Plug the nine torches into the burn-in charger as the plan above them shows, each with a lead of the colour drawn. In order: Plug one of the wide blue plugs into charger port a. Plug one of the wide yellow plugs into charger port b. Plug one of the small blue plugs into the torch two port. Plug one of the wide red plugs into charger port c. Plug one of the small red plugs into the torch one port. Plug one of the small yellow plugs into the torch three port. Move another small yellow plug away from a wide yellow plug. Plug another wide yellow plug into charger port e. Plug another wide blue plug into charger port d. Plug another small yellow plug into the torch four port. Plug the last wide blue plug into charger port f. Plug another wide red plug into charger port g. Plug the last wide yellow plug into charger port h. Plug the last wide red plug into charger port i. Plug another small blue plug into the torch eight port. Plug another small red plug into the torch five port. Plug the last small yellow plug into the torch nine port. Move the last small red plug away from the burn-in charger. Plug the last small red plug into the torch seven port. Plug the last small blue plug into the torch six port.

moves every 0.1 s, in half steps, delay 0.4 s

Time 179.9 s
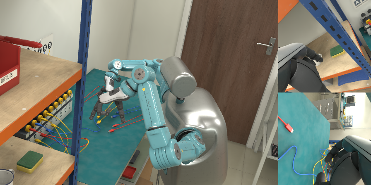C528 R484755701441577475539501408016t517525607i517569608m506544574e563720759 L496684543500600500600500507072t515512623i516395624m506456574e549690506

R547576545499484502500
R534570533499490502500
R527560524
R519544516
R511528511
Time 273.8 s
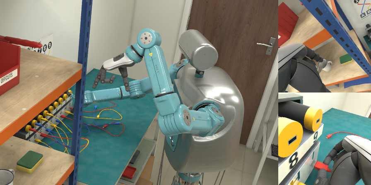C528 R447784716452587515529500596004t518533606i518559608m506546562e531733705 L496651543500600500600500507072t515512623i516395624m506456574e552659512

hold
R498500499493500501500
R497500501488500504500
R497502503490500504500
R493502501
R491502501
R490500503
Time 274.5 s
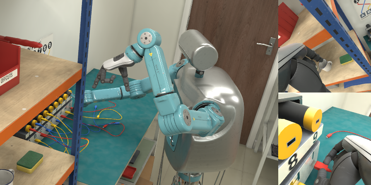C528 R447784716452587513529502596004t518533606i518559608m506546562e531734706 L496651543500600500600500507072t515512623i516395624m506456574e552659512

R488500502500500500500
R488500502
R488500502
hold
hold
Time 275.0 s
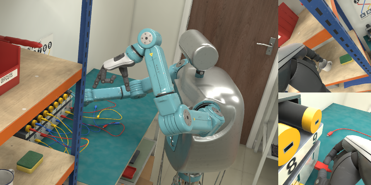C528 R446784716451586510529506595004t518533606i518560608m506546562e532734707 L496651543499600500600500507072t515512623i516395624m506456574e552659512

R488498504500498496500
R485496505499498491500
R487496506499498493500
R490496503
hold
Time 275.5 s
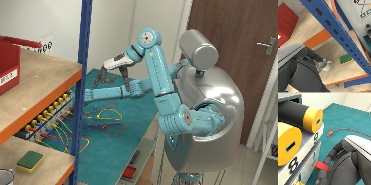C528 R446784716451587510529506595005t517533606i518560608m506546562e531734706 L496651543499600500600501507072t515512623i516395624m506456574e552659512

hold
hold
R490498504499500497500
R488498504497500497500
R488498504
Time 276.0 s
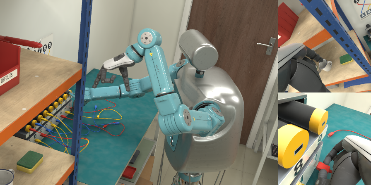C528 R445784716455589509529505596005t516533606i518560608m506546562e530732705 L496651543499600500600500507072t515512623i516395624m506456574e552659512

R488498502498500499500
hold
hold
R487498501501502498500t506517490
R486496503501504496500
R486496503
